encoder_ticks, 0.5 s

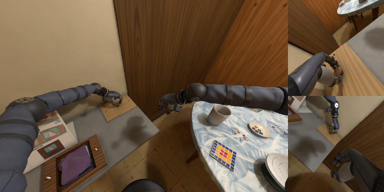R joints 101 53 -108 121 73 -45 30, 483 -124 174, 0 0 -100, 70 71 0, 21, tips 15 29 124, 24 64 125, 6 64 125, -10 40 66, -22 39 60. L joints 81 35 -107 58 126 -39 -51, 668 214 41, 0 0 -100, -58 81 0, 26, tips 15 -25 125, 24 -66 126, 6 -67 126, -10 -40 66, -22 -39 59. Torso joints 699. Base. Camera 133 -1 616, 73 0 -68, -1 -100 0
3192,2655,814,3422,2873,1541,2387,21,15,29,124,24,64,125,6,64,125,-10,40,66,-22,39,60,2972,2451,835,2711,3479,1604,1471,26,15,-25,125,24,-66,126,6,-67,126,-10,-40,66,-22,-39,59,699,0,0,2048

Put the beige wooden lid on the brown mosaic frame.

3192,2655,814,3421,2873,1541,2386,21,15,29,124,24,65,125,6,65,125,-10,40,66,-21,39,60,2970,2451,836,2707,3480,1602,1468,9,17,-46,119,22,-53,122,6,-56,122,-10,-40,61,-21,-39,56,699,0,0,2048
